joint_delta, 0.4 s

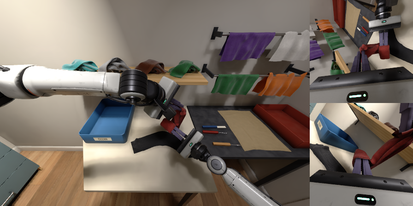R joints 4 36 -35 109 92 0 82, 525 -72 144, 78 63 0, 50 -62 61, 4. L joints 103 23 -96 111 -116 48 -39, 496 -105 293, 48 -59 -64, -40 51 -76, 5. Torso joints 394. Base. Head 0 38. Camera 157 0 577, 79 0 -61, 0 -100 0

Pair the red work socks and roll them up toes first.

R551549420500493567934499 L482512487491487480483498
